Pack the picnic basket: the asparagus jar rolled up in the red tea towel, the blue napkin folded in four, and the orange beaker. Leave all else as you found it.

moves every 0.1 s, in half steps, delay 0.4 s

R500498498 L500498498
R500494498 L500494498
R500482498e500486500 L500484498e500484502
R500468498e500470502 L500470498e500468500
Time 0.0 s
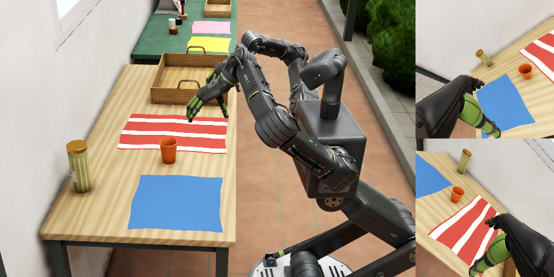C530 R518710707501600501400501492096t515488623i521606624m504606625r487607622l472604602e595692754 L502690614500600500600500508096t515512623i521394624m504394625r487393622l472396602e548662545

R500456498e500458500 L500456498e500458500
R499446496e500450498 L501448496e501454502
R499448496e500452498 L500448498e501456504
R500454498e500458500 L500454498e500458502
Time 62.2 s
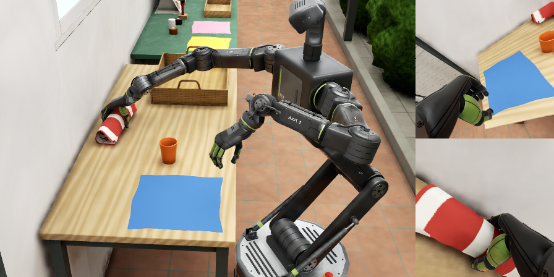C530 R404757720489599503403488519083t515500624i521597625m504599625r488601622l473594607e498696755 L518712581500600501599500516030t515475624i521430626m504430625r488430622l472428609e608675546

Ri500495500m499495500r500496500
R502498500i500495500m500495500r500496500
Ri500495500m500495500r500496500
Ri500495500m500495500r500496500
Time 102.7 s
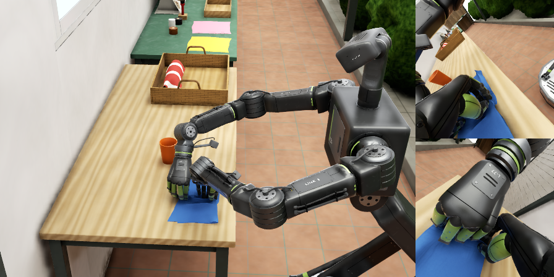C530 R484759596499600500486500401000t516534623i520549624m507547624r487547622l473549609e544704664 L507760594500600502486502401000t515452620i524445625m503441626r487447622l472446609e543701509

Lt509479488m501513494
Rm501491495 Lt510481490r500501500
Rt503536483i497480490 Lt510482490
Rt503537482i497479489 Lm501512495l500501500
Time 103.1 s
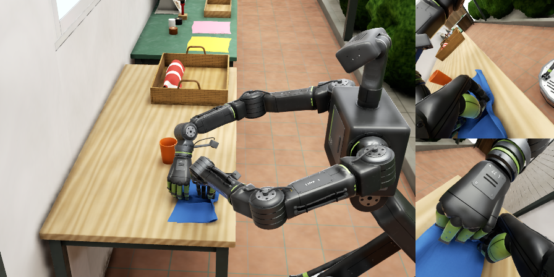C530 R484759595499600500486499401000t516533623i521548624m504546624r487547622l473549609e544704664 L506760593500600502486502401000t509447618i517447624m504443625r488449621l473447609e543701509

R503510503
Lt506512507i504495503m500503500r500502500l500502500
Lt506509507i504498503m500506500r500504500l500503500
Lt506508506
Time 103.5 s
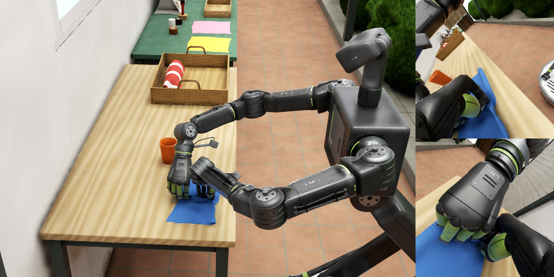C530 R484759595499600500486499401000t517533624i521547625m505546625r487547622l473549609e544704664 L506760593500600503486503401000t509446618i517450623m504443625r488450622l473447609e543701509

Lt505504504i501504500m501507499
Li500506499m501508499
R503506505 L501508494m501509498
R503498505 L501500494t504491497i498509497m501507496
R503486503 L501490494t506477489i497515493m501511493
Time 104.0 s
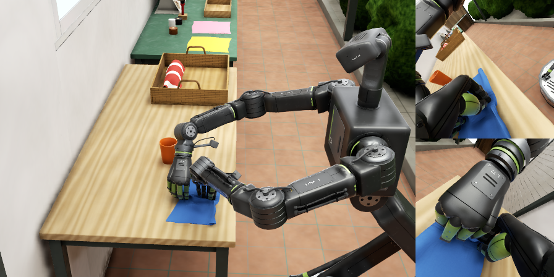C530 R484759595499600500486499401000t516533624i521547625m505546625r487547622l473549609e544704664 L507760594500600503486503401000t511449622i521448626m503444627r487452622l473451609e543701509

R502474500 L503478495t508466480i496522489m501515491
R502464500 L505466497
R504462501 L504464499
R504470501 L504470501i497518491
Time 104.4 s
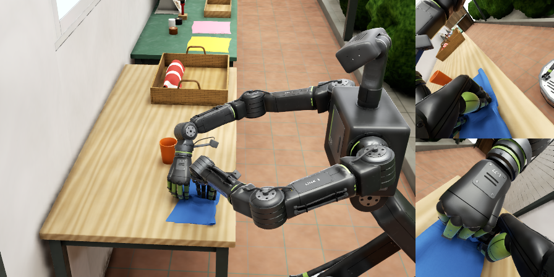C530 R484759596499600500486500401000t516533624i521547625m505547625r487547622l473549609e544704664 L506759593500600502486502401000t512450623i522449626m504445628r488453622l473451609e543701509

R502484500 L502484500t508472483m504513493
hold
hold
hold
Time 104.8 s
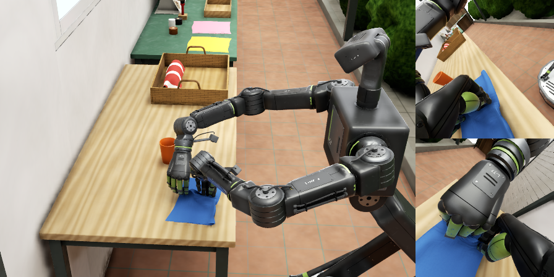C530 R484752596499600500486500401000t516533624i521547625m505547625r487547622l473549609e544701666 L507753593500600502486502401000t512444621i522453624m501447626r488453622l473451609e542697507

Lt500514504i499499500m500502499r500496500l500496500
Li499498499m499502499
Li500499499
Lt500509503i500499500
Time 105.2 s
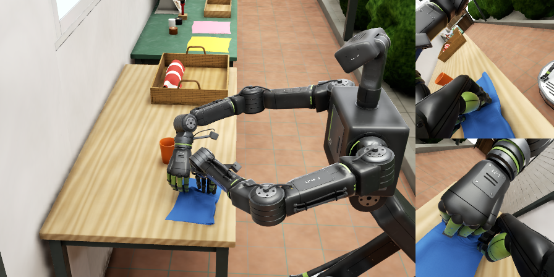C530 R484751596500600500486500401000t516533624i521547625m505547625r487547622l473549609e544701666 L506752593501600502486502401000t514443621i523451625m504447626r488453622l473451609e542697507

Lt500509502i501499501
Lt499509502
Li501498501
Lt498508502i501498501
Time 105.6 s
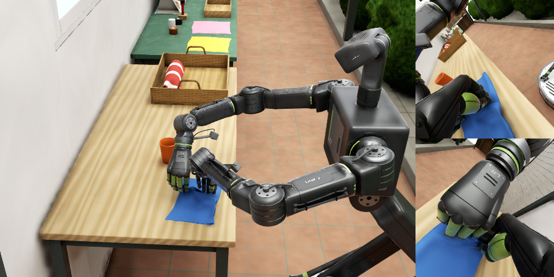C530 R484751596500600500486500401000t516533624i521547625m505547625r487547622l473549609e544701666 L507752593501600502486502401000t513446621i522451624m503448626r488450622l473447609e542697507

Li502498502
Lt498507502
Lt497508502i502497501
Lt497509502i501497501m500501500
Lt497508502
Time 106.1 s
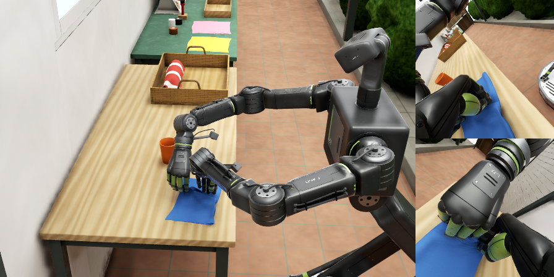C530 R484751596500600500486500401000t516533624i521547625m505547625r487547622l473549609e544701666 L506752593501600502486502401000t514447620i523453624m503448626r488449622l473447609e542697507

Lt497507502i502497501
Lt496506502
Li502496501
Lt496506501
hold
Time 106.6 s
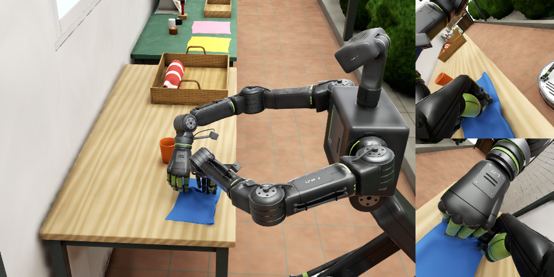C530 R484751596500600500486500401000t516533624i521547625m505547625r487547622l473549609e544701666 L506752593501600502486502401000t514449620i525452625m503450626r488449622l473447609e542697507

Li502497501
L502496499t496509502i503493502m500497500r500497500l499497501
Lt495521503i503483504m499486502r499488501l498491501
L500494498t495533503i503474503m499475502r500478501l499481501
Lt498529502i500475502m500480501r500477500l500481500
L500496498t502517501i497484499m502488499l501484499
L500496498i498491498m502493498l501490499
L500494498t503501500i498496497
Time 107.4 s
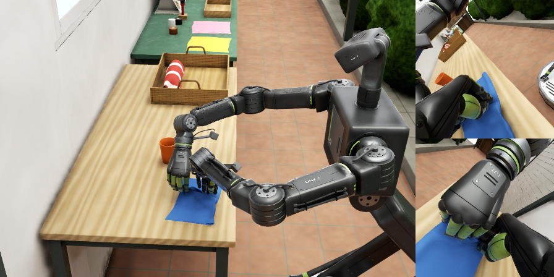C530 R484751596500600500486500401000t516533624i521547625m505547625r487547622l473549609e544701666 L507752593501600502486502401000t512457621i527446627m502446626r487445622l472444610e542697507

L500494498t502500500i498498498m500498499
Lt502499501i497500499
hold
hold
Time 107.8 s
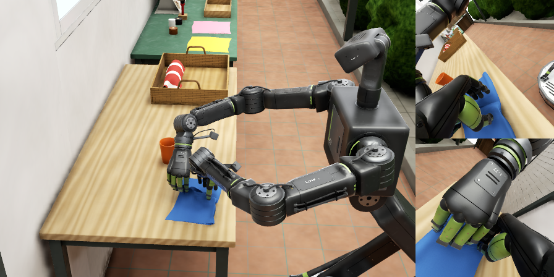C530 R484751596500600500486500401000t516533624i521547625m505547625r487547622l473549609e544701666 L506751592501600502486502401046t511485623i525423628m503425626r487423622l472422610e542697507

L502500500t501499500i499500499
L500512500
L500528500
L500534500t501500501i499500500
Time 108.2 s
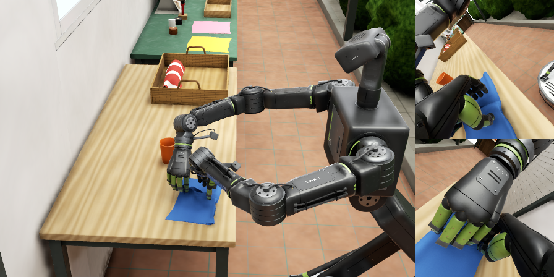C530 R484751596500600500486500401000t516533624i521547625m505547625r487547622l473549609e544701666 L506751592501600502486502401047t513485624i522422626m504423625r487422622l472420609e542696507

L500532500
L500528500t501500500
L502524500
L502512500
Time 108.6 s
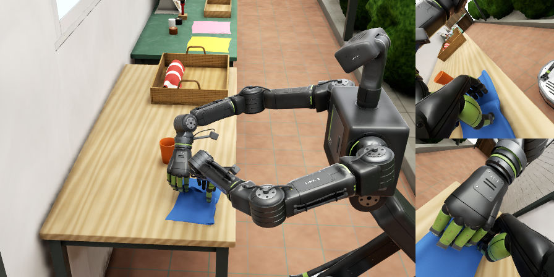C530 R484751596500600500486500401000t516533624i521547625m505547625r487547622l473549609e544701666 L506756592501600502486502401046t514484624i521422625m504423625r487422622l472420609e543699508

hold
hold
Lt500506501i500494500m500494500r500493500l500494500
Lt500520500i500482500m500482500r500483500l501486498
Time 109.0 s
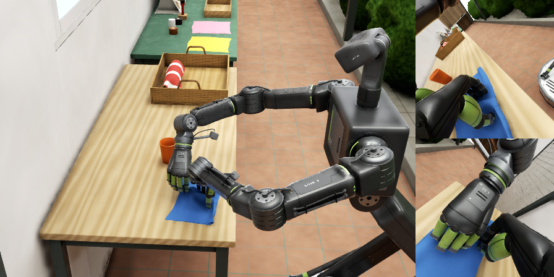C530 R484751596499600500486500401000t516533624i521547625m505547625r487547622l473549609e544701666 L505760592500600502486502401047t515484624i521422626m504423625r487422622l472420609e543702509

Lt500525499i500482500m501482500r500483500l501486497
Lt500525498r500488499
Lt501516497l500495498
Lt502509498m500498500
Lt502502500m499500500r500503500l500501501
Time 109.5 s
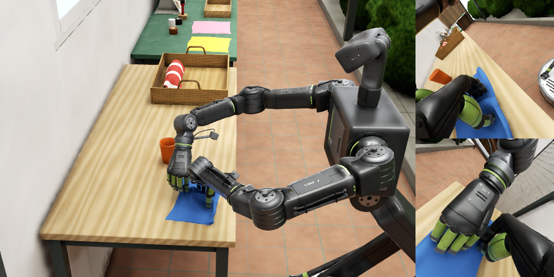C530 R484751596499600500486500401000t516533624i521547625m505547625r487547622l473549609e544701666 L505760593500600501486501401058t515488625i521415626m503415626r487415622l472412609e543702509

Lt501489503i500504500m500503500r500507500l500505502
Lt501480504i500507501m500505500l500505502
L503506497t501473503i500510501m500506500
hold
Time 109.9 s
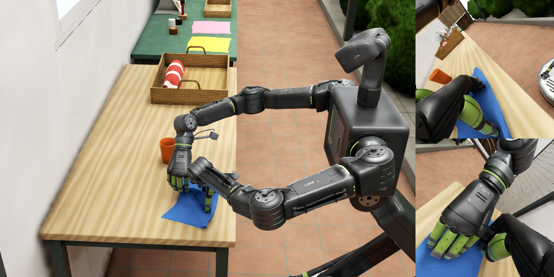C530 R484751596500600500486500401000t517533624i521548625m505547625r487547622l473549609e544701666 L505760593500600502486502401093t514511623i521403626m504405625r487403621l473402606e543702509

Lt501486501i500503500r500502500l500502501
R502498500 Lt501494500i500499499m500501500r500503500l500503501
Lt501498499i500497499r500503500l500503501
Lt501499499r500503500l500502501
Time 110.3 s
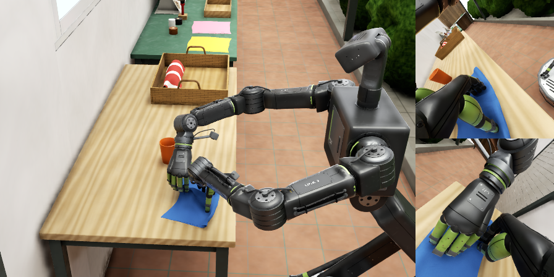C530 R484751596499600500486500401000t517533624i521548625m505547625r487547622l473549609e544701666 L505760592500600501486501401077t514502625i521410626m504409625r487409621l473407608e543702509

Lm500501500r500503500l500502500
Lt501498500m500502500r500503500l500504500
Li500501500r500503500l500503500
L504510499t501498500l499500499
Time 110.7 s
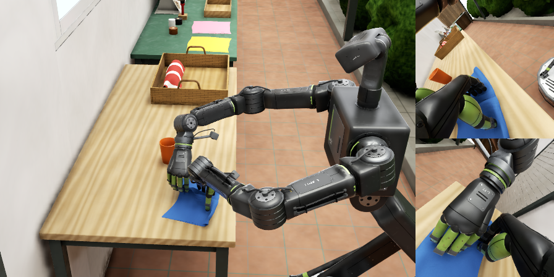C530 R484751596499600500486500401000t516533624i521548625m505547625r487547622l473549609e544701666 L505760592500600500486500401070t514497625i521412626m504411625r487412621l473411609e543701509

Lm500501500l499498498
Lr500501500
Lr500501500l500499498
hold
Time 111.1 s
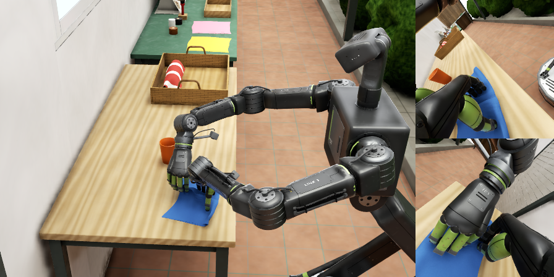C530 R484751596499600500486500401000t516533624i521548625m505547625r487547622l473549609e544701666 L505760592500600501486501401071t514498624i521411626m504413625r487416621l473417611e543702509

L503506497t501494501i500502500m500502500r500501500
L502494499t502482501i500508500m500505500
L500480500t503468498i500515499m500509499
L500474500t503460492i500520497m500512498r500502500l500502500
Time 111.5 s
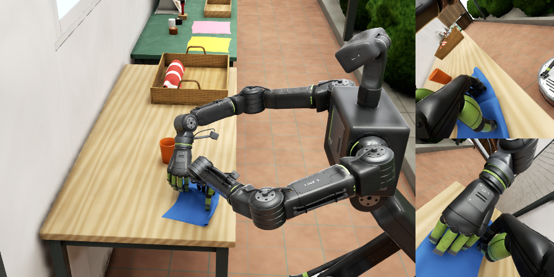C530 R484751596499600500486500401000t516533624i521548625m505547625r487547622l473549609e544701666 L505760592500600501486501401071t514499624i521412626m504413625r487417621l473416609e543702509

L502476500t503466489i500522496m500517498r500510500l500510500
L504482501t499514502i500497501m500501501r500505500l500505500e498488500
L502488500m500496502
Li500488502
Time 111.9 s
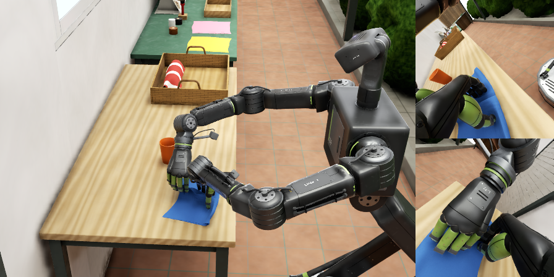C530 R484751596500600500486500401000t516533624i521548625m505547625r487547622l473549609e544701666 L505759592501600501486501401048t515482625i521420625m504418625r487418621l473416609e543701509

hold
hold
L502500499
L502502499
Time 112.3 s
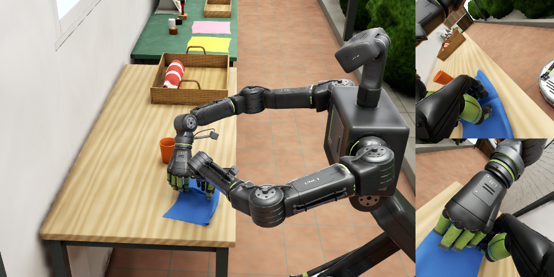C530 R484751596499600500486500401000t516533624i521548625m505547625r487547622l473549609e544701666 L505755593501600502486502401032t516473623i521428625m504426625r487424621l473422609e542699509

L502508499
L502514500
L502518500
L502518500
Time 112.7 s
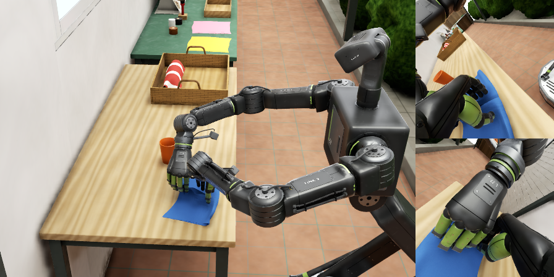C530 R484751596500600500486500401000t516533624i521548625m505547625r487547622l473549609e544701666 L505755592501600502486502401044t515482624i521424625m504424625r487423621l473422609e542699509

L502516499
L502512499
L502510499
hold
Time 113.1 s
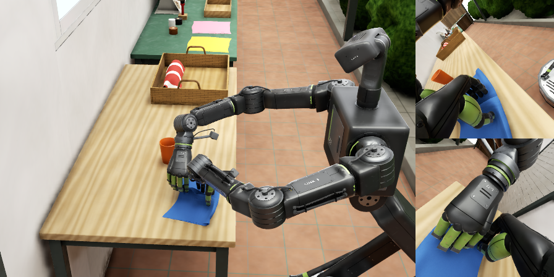C530 R484751596500600500486500401000t516533624i521548625m505547625r487547622l473549609e544701666 L505758592501600502486502401044t515482624i521424625m504424625r487423621l473422609e542701509

hold
Lt499501500
hold
Lt499496500i500505500m500505500r500505500l500505500
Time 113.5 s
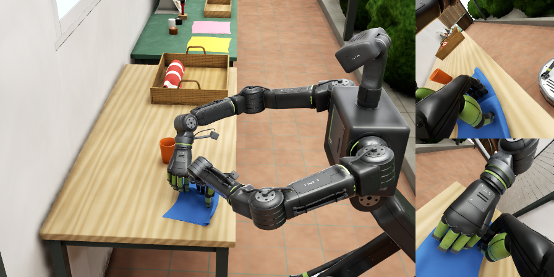C530 R484751596499600500486500401000t516533624i521548625m505547625r487547622l473549609e544701666 L505760593500600502486502401044t515482624i521424625m504424625r487423621l473422609e543702509

L502512499
L502514499i500505500m500505500r500505500l500505500
Li500505500m500505500r500505500l500505500
Li500505500m500505500r500505500l500505500
Lt499500500i500505500m500505500r500505500l500505500
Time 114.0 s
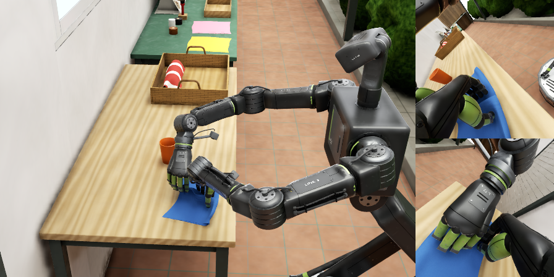C530 R484751596499600500486500401000t516533624i521548625m505547625r487547622l473549609e544701666 L505760592500600501486501401041t516482624i521426625m504426625r487426621l473424609e543702510

Lt499501500i500505500m500505500r500505500l500505500
Li500505500m500505500r500505500l500505500
L504514499i500505500m500505500r500505500l500505500
Li500505500m500505500r500505500l500505500
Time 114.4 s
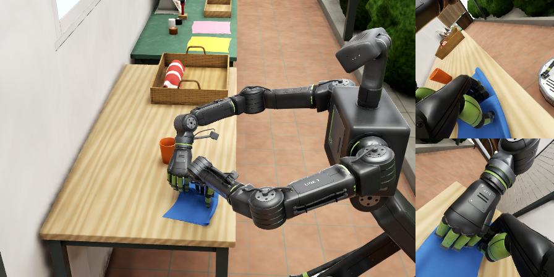C530 R484751596499600500486500401000t516533624i521548625m505547625r487547622l473549609e544701666 L505760592500600501486501401034t516481624i521432625m504432625r487432621l473431609e542702510

Li500505500m500505500r500505500l500505500
Li500505500m500505500r500505500l500505500
Li500505500m500505500r500505500l500505500
Li500505500m500505500r500505500l500505500
